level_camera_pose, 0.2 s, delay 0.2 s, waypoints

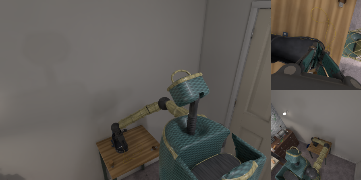R -171 1182 1215, 24 97 11, 42 0 -91, 1. Camera 1313, -2 45 89, 100 5 0
R457796554524597511542500409001

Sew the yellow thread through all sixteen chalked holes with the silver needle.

R454796558513597520582500443000
